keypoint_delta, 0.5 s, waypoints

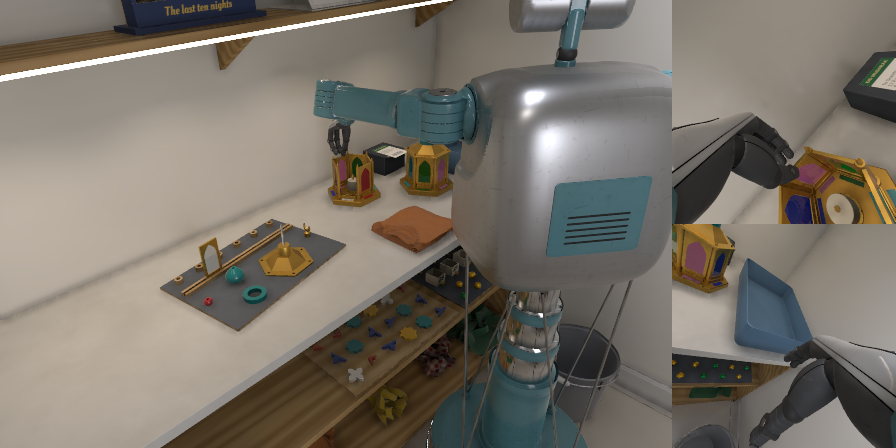R 662 591 1333, 0 100 0, -8 0 100, 96, tips 15 -12 123, 21 106 124, 4 106 125. L -17 585 1514, 0 100 -1, 58 -1 -82, 11, tips 15 -34 125, 21 -60 125, 4 -60 125. Base. Camera 733, -3 50 87, 100 6 0

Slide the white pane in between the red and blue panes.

R500500500 L468461453498500505502500496t500500500i500500500m500500500 B500500500
